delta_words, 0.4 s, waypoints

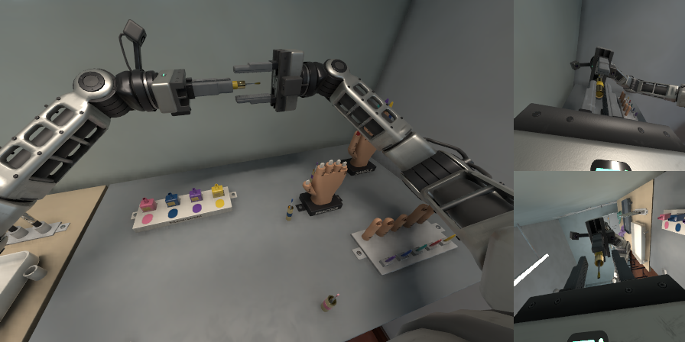R -33 93 376, -96 0 -27, 0 100 0, 44. L -62 93 369, 96 0 28, 28 0 -96, 13. Base. Head -16 41. Camera 403, 0 65 76, 100 0 0

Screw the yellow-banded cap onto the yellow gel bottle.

R right 5 down 4 away 1 tipright 2 close 1 L down 5 near 1 tipleft 3 close 13 B499500500 E500500
